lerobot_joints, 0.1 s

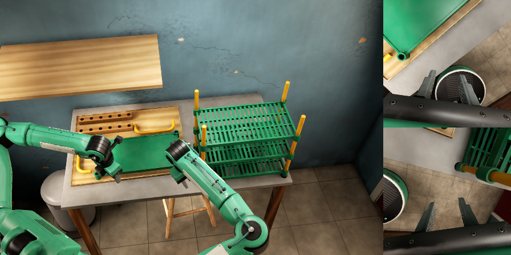R joints 106 36 -96 101 91 -96 6, 608 -179 157, 15 -16 -98, 83 -52 21, 44. L joints 111 37 -97 116 -79 84 -119, 505 111 154, 12 -4 -99, -29 -96 0, 44. Torso joints 498. Base. Camera -105 -505 1363, 60 27 -75, 41 -91 0
{"right_j1.pos": 106.1, "right_j2.pos": 36.1, "right_j3.pos": -95.7, "right_j4.pos": 100.7, "right_j5.pos": 91.3, "right_j6.pos": -95.7, "right_j7.pos": 5.7, "right_grip.pos": 40, "left_j1.pos": 110.7, "left_j2.pos": 37.2, "left_j3.pos": -97.3, "left_j4.pos": 116.5, "left_j5.pos": -79.2, "left_j6.pos": 84.0, "left_j7.pos": -118.5, "left_grip.pos": 40, "t1.pos": 497.8, "forward.pos": 0.0, "left.pos": 0.0, "turn_left.pos": 0.0}

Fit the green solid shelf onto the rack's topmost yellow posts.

{"right_j1.pos": 104.1, "right_j2.pos": 28.3, "right_j3.pos": -97.6, "right_j4.pos": 92.5, "right_j5.pos": 91.1, "right_j6.pos": -95.1, "right_j7.pos": -0.2, "right_grip.pos": 40, "left_j1.pos": 109.0, "left_j2.pos": 42.0, "left_j3.pos": -99.2, "left_j4.pos": 116.6, "left_j5.pos": -80.8, "left_j6.pos": 84.2, "left_j7.pos": -122.0, "left_grip.pos": 40, "t1.pos": 496.8, "forward.pos": 0.0, "left.pos": 0.1, "turn_left.pos": 0.0}
